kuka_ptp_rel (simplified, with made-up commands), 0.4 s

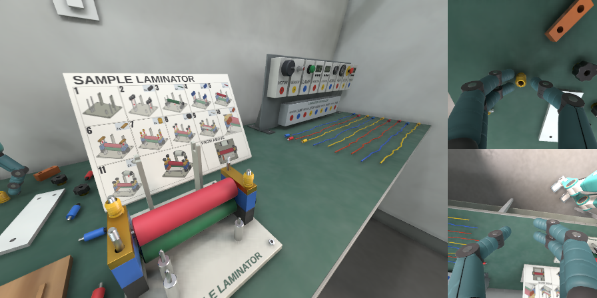R joints 136 96 -123 110 112 -82 -104, 388 -382 275, 0 0 -100, -71 70 0, 34, tips 0 -26 145, 12 25 147, -12 25 147. L joints 59 77 -65 72 -88 72 -54, 472 515 26, 0 1 -100, 48 -88 -1, 24, tips 0 21 146, 12 -20 147, -12 -20 147. Torso joints 481. Base. Head 0 26. Camera 200 0 267, 90 0 -44, 0 -100 0

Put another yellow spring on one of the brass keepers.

L: PTP_REL {A1 -0.23, A2 -0.36, A3 -0.09, A4 -0.37, A5 -0.11, A6 -0.34, A7 -0.11}
L: GRIP(6.7)
L: SET_thumb({thumb_x 0.0, thumb_y -6.3, thumb_z 0.0})
L: SET_index({index_x 0.0, index_y 7.4, index_z 0.1})
L: SET_middle({middle_x 0.0, middle_y 7.4, middle_z 0.1})
